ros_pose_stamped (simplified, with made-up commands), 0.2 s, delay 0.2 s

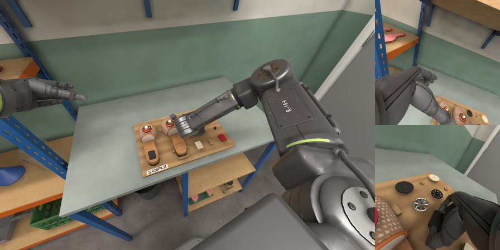R 527 -287 11, 31 6 -95, 20 -98 0, 22, tips 14 15 91, 14 63 91, 5 37 56, -8 34 50, -18 34 46. L 516 54 359, 19 -82 -54, -92 -34 18, 81, tips 13 10 103, 18 -89 104, 3 -89 105, -11 -90 102, -24 -88 86. Camera 124 -38 562, 60 -33 -73, -48 -88 0
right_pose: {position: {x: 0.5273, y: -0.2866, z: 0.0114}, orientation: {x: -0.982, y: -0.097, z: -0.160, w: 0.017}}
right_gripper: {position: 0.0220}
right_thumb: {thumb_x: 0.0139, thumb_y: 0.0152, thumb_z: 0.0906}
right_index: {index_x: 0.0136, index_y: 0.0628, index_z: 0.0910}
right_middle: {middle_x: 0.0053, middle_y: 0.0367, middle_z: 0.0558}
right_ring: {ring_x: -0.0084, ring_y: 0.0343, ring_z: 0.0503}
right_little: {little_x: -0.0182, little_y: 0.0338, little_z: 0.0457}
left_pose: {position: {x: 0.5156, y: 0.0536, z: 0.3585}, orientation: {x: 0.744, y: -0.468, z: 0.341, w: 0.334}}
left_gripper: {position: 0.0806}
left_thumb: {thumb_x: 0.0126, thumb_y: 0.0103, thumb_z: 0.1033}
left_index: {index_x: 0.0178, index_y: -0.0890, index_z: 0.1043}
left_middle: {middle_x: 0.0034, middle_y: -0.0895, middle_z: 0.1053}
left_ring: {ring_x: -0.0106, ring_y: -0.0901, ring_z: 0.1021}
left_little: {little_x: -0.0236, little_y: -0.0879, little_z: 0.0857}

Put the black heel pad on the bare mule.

right_pose: {position: {x: 0.5151, y: -0.2762, z: 0.0310}, orientation: {x: -0.965, y: -0.205, z: -0.157, w: 0.034}}
right_gripper: {position: 0.0184}
right_thumb: {thumb_x: 0.0135, thumb_y: 0.0176, thumb_z: 0.0903}
right_index: {index_x: 0.0136, index_y: 0.0608, index_z: 0.0910}
right_middle: {middle_x: 0.0053, middle_y: 0.0367, middle_z: 0.0568}
right_ring: {ring_x: -0.0084, ring_y: 0.0345, ring_z: 0.0501}
right_little: {little_x: -0.0179, little_y: 0.0339, little_z: 0.0455}
left_pose: {position: {x: 0.5155, y: 0.0534, z: 0.3587}, orientation: {x: 0.744, y: -0.468, z: 0.341, w: 0.333}}
